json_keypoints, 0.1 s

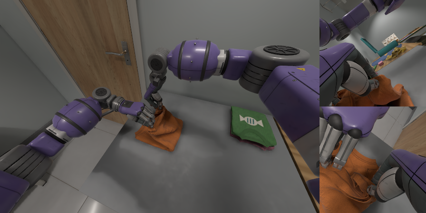R 513 -85 904, -26 -42 -87, 44 75 -49, 0, tips 16 46 122, 16 57 126, 4 53 124, -12 50 121. L 426 -21 904, -33 -57 -75, 39 65 -66, 0, tips 17 -45 122, 19 -60 126, 5 -56 125, -13 -51 122. Base. Head -11 47. Camera 174 -16 1283, 67 -14 -73, -20 -98 0
{"right": {"points": [544.2, -34.6, 1008.2, 508.9, -92.7, 908.8, 517.8, -77.8, 898.9], "thumb": [16.4, 46.1, 121.7], "index": [16.4, 57.5, 125.7], "middle": [4.5, 52.9, 124.0], "ring": [-12.3, 49.8, 121.4]}, "left": {"points": [465.7, 47.2, 994.3, 429.6, -14.2, 897.3, 421.9, -27.1, 910.4], "thumb": [16.7, -44.7, 122.0], "index": [19.1, -59.8, 126.2], "middle": [4.5, -56.0, 125.1], "ring": [-12.9, -51.1, 121.7]}, "base": [0.0, 0.0, 0.000], "head": [-0.200, 0.821]}

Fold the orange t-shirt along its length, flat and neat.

{"right": {"points": [549.6, -23.2, 994.5, 513.8, -83.8, 896.7, 522.7, -69.1, 886.5], "thumb": [19.0, 69.5, 109.0], "index": [19.3, 37.1, 116.9], "middle": [4.9, 45.9, 120.6], "ring": [-12.3, 50.1, 121.4]}, "left": {"points": [473.3, 60.0, 978.8, 434.9, -3.9, 884.2, 427.5, -16.5, 897.9], "thumb": [19.4, -67.5, 109.6], "index": [19.8, -38.5, 116.9], "middle": [4.9, -47.1, 120.8], "ring": [-12.9, -51.0, 121.7]}, "base": [-0.1, 0.0, 0.000], "head": [-0.197, 0.821]}
